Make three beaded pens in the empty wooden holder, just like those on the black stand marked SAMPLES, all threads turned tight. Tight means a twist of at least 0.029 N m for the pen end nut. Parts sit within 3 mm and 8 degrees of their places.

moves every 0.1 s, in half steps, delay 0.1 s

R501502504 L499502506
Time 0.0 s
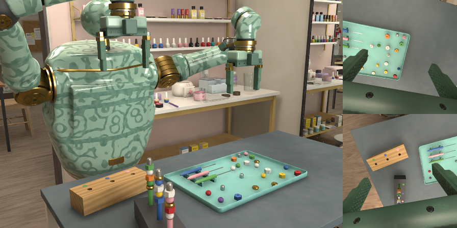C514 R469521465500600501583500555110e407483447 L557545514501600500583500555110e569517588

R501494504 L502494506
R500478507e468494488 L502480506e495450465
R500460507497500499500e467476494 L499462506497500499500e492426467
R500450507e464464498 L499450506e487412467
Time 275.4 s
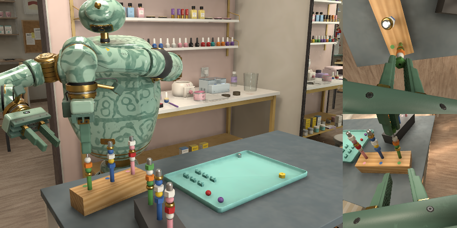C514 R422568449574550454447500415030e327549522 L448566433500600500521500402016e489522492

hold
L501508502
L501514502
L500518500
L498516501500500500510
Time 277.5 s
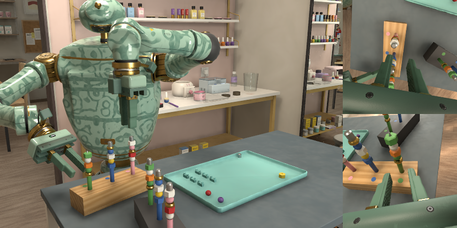C514 R442581437574550454447500415030e348556512 L473556451500600499562499421026e525511499

L577532559502460499500
L575538558502460499500
L575538558503460501500
L575538558503460501500
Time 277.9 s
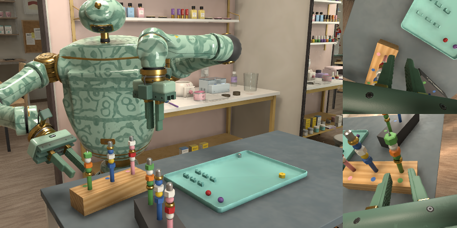C514 R442581437574550454447500415030e348556512 L489562463500600499581499442020e543512509

L577538556502458499500
L575540558502458499500
L575538558502460499500
L575538558502460499500
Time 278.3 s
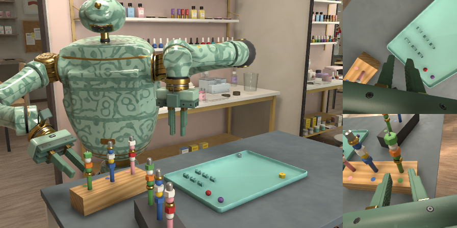C514 R442581437574550454447500415030e348556512 L505570474500600499595500468020e557517522

L575538558502460499500
L577538556502460499500
L574538556500462500500
L574538556500460500500
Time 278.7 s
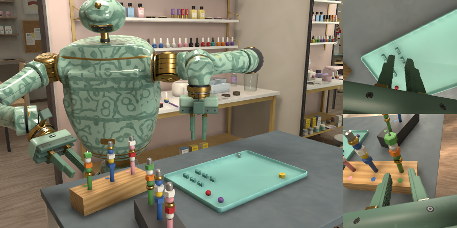C514 R442581437574550454447500415030e348556512 L521577485500600499600500496020e568524538

L574538556502460499500
L574538556502460499500
L574538556502460499500
L574538556502460499500
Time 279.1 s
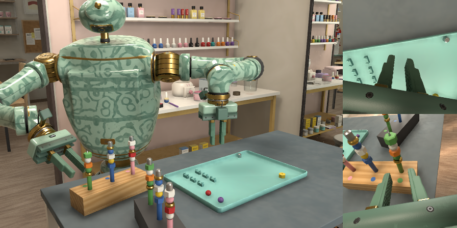C514 R442581437574550454447500415030e348556512 L536585497500600500597500525020e574532557

L574538556502462499500e499542588
L570534554499464498500
L560530546499468498500
L545524535502476499500
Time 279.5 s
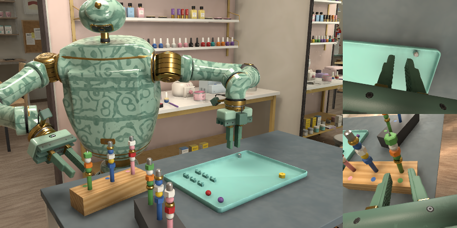C514 R442581437574550454447500415030e348556512 L551592507500600499587501549020e574541575

L529516521502484499500
L514508510
hold
hold
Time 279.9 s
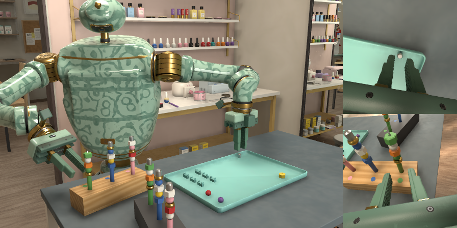C514 R442581437574550454447500415030e348556512 L557594511500600500582500558020e573543583

hold
hold
hold
L499504498
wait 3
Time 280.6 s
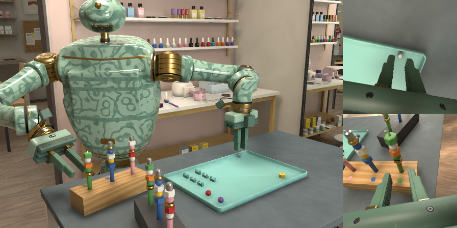C514 R442581437574550454447500415030e348556512 L556594511500600500582500558020e573543582

L500510500
L500518500
L501526502
L499528503e498512504
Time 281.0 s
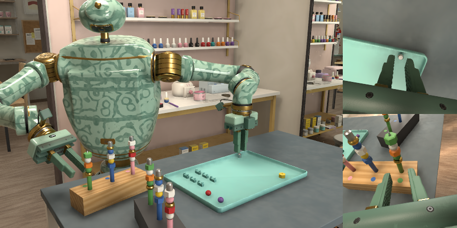C514 R442581437574550454447500415030e348556512 L556597511500600500582500558020e573543582

L499526503e497512499
L500522500e499506503
L500512500
hold
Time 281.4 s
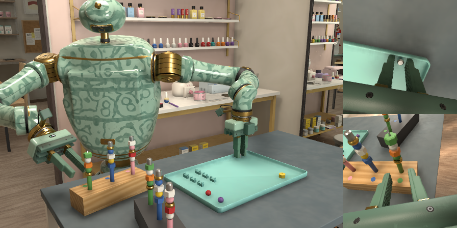C514 R442581437574550454447500415030e348556512 L557601511500600500582500558020e573545582

hold
L500502500500500500480
hold
hold
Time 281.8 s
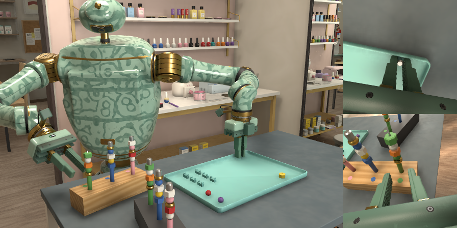C514 R442581437574550454447500415030e348556512 L557601511500600500582500558011e573545582

hold
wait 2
R508506494 L498486501
R519514489 L496468498
R528520484 L480454485500496500500
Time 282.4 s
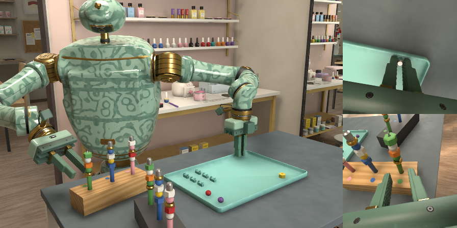C514 R443582436574550454447500415030e349556511 L556599511500600500582500558011e573545582

R533524480 L457450469500492500500
R530522480501500502500 L435452450500486500500
R521518485 L421460440500484500500
R512510492 L412462434500484500500
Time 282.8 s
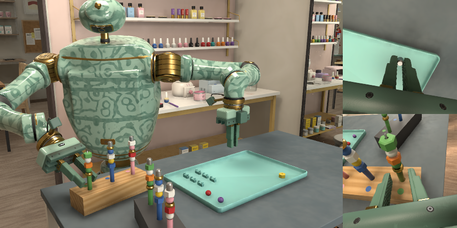C514 R449586433573550454447500415030e357558509 L546589503500600500577500563011e575539574

L410462435498484501500
L411462437499484503500
L413464436498484501500e471452394
L413464433498484501500e463446397
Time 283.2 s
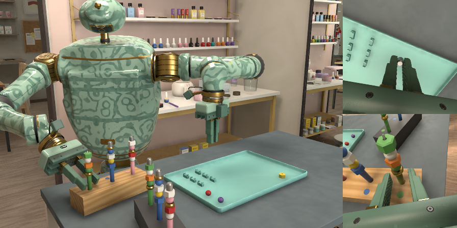C514 R450587432573550454447500415030e359558509 L528580490500600500569500572011e573530551

L412462434498482501500
L413462436498482501500
L412460434498484501500
L413462436498484501500
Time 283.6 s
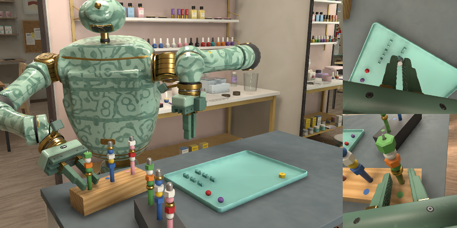C514 R450587432573550454447500415030e359558509 L509572477500600500560500580011e563520530

L412462434498484501500
L412462434498484501500
L414462435498484501500
L412460434497484499500
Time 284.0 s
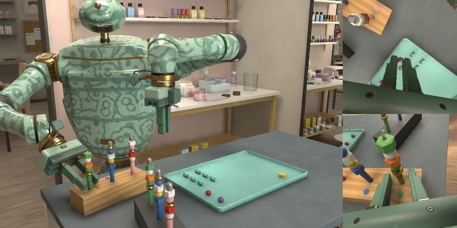C514 R450587432573550454447500415030e359558509 L491564464500600501550500586011e548511514

L412462434497484499500
L412468434498484501500
L412476432498482501500
L411484430497482499500
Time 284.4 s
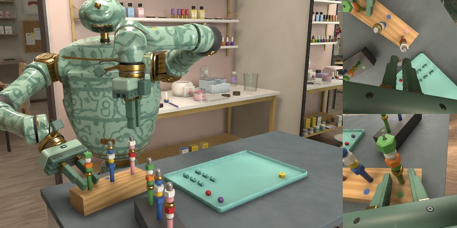C514 R450587432573550454447500415030e359558509 L472556450500600501540499592011e527505502

L411492430497484499500
L416500434497486499500
L427504443497486499500
L451516461
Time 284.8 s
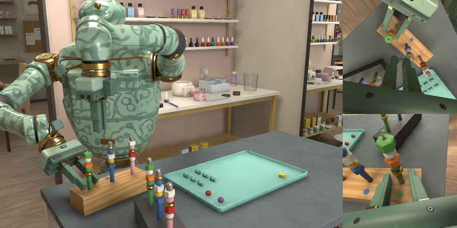C514 R450587432573550454447500415030e359558509 L453555437500600501529499596011e499507495

L477526480497496499500
L496522491
hold
hold
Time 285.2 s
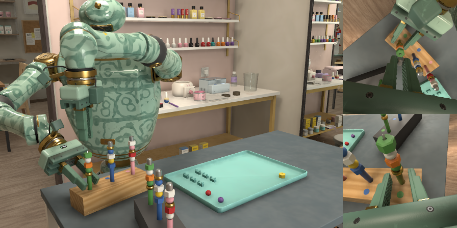C514 R450587432573550454447500415030e359558509 L448558432500600500526500597011e485513495

hold
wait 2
L504500502
hold
L502502503
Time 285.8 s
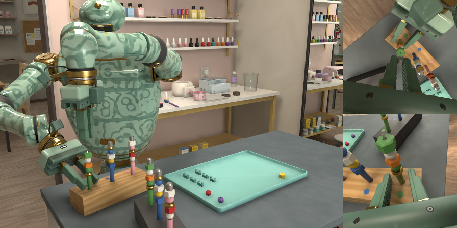C514 R450587432573550454447500415030e359558509 L449558432500600500526500597011e485513494

hold
hold
L499512503
L501522504e511510495
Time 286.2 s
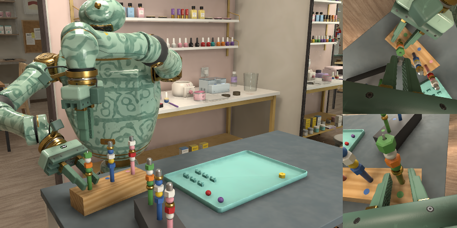C514 R450587432573550454447500415030e359558509 L449558432500600500526500597011e486513494

L501532504
L501532502
L499526503
L499516503
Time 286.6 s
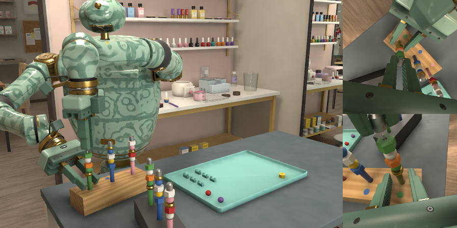C514 R450587432573550454447500415030e359558509 L449564433500600500526500597011e488516493

hold
L501504502
hold
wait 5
L499502506
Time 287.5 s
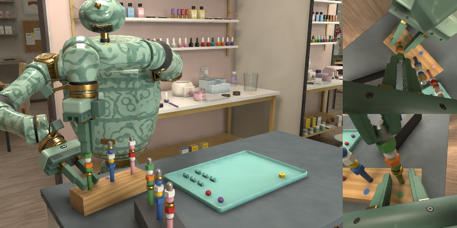C514 R450587432573550454447500415030e359558509 L449566433500600500526500597011e489516493

hold
hold
L501502502
L500500500
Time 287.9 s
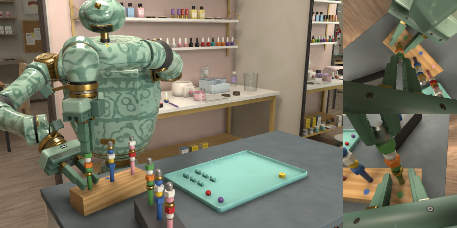C514 R450587432573550454447500415030e359558509 L448566433500600500526500597011e490516493

L499500498
hold
hold
L501502502
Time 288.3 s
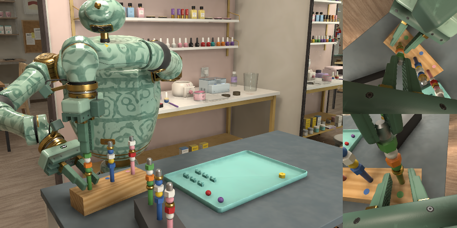C514 R450587432573550454447500415030e359558509 L448566432500600500526500597011e488517493

R501500502500500500479
hold
hold
R501502502
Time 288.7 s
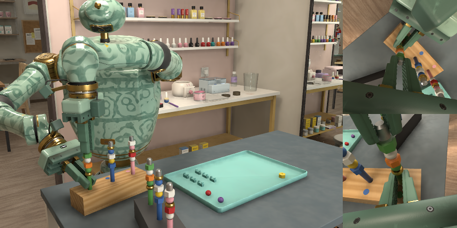C514 R450587432573550454447501415010e359558509 L448566433500600500526500597011e488517493

L498500501498520501500
L500500500498556501500
L499500498499584503500
L499502498501596502500
